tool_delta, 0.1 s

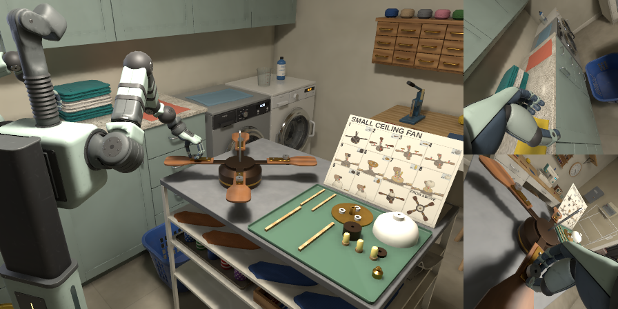R -158 594 1286, 1 100 0, 99 -1 -12, 20, tips 11 21 105, 18 55 106, 3 53 106, -10 47 102. L -742 430 1391, 0 100 0, -11 0 -99, 48, tips 13 -9 104, 17 -70 106, 4 -70 105, -10 -71 103. Base. Camera 712, -1 42 91, 100 1 0

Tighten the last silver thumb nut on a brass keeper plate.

R502498500501500500501t501500500i500501500m500501500r500501500 L500500500500500500501t500500500i501500499m500499501r500500500 B500500500
